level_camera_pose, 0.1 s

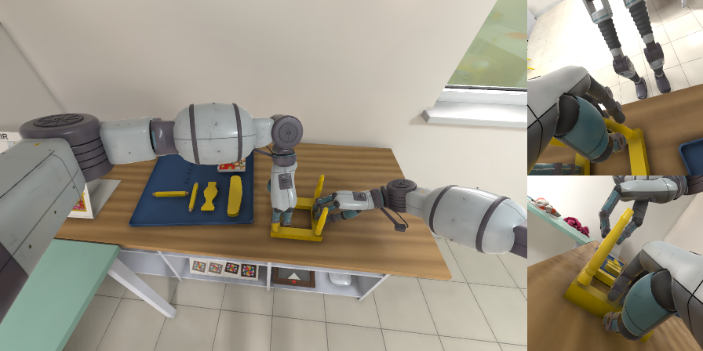R 207 650 428, -56 82 6, -82 -57 7, 19, tips 21 38 153, 30 77 154, 6 78 155. L 41 559 389, -4 99 17, -20 -17 97, 11, tips 23 -43 152, 35 -79 155, 8 -70 152. Base. Head 6 46. Camera 685, 0 72 69, 100 0 0
R552663357444582506418443507019t500500500i500500500m500500500 L510640347496599517480483597011t500500500i500500500m500500500 B500500500 E500500

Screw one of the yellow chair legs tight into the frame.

R552664357445583505417444508004m500491498 L510640347495598517480482596024t498507501i499501500m502487503
